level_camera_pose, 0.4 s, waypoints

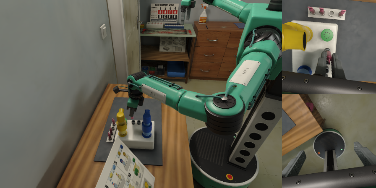R 280 288 1133, 0 100 0, 48 0 88, 110. L -59 604 613, -17 98 4, 18 -1 98, 12. Base. Camera 764, -1 62 79, 100 2 0
R570572533500600500548500588110 L485651403483598504518499598012 B500500500

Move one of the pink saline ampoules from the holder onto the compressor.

L486652402483598505524499597009 B500500499
